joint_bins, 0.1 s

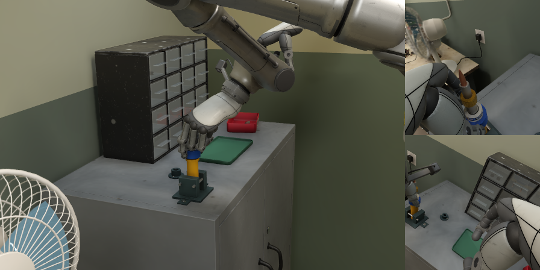R joints 69 66 -49 125 -104 69 -121, 493 -96 1138, -9 22 -97, 93 37 0, 16, tips 16 28 122, 18 74 124, 7 47 80, -11 43 71. L joints 101 45 -115 135 66 -94 -157, 550 171 1007, 38 -6 -92, -15 -99 0, 18, tips 15 -27 134, 17 -74 135, 7 -49 68, -11 -47 60. Torso joints 778. Base. Camera -66 1000 1364, 55 -78 -30, -82 -57 -2

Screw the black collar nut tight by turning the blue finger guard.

128 128 128 128 128 128 128 40 128 128 128 128 128 128 128 128 128 128 128 128 128 128 128 128 128 128 128 6 128 130 130 128 126 130 128 128 128 128 128 128 128 128 128 128
